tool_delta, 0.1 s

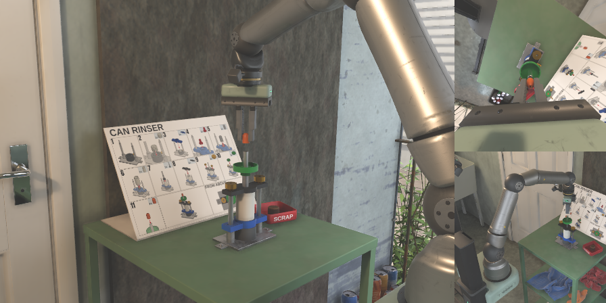R 46 190 1092, 0 100 0, -96 0 26, 15. Camera 450, 0 20 98, 100 -1 0

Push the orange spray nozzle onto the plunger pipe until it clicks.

R500500505500500500485
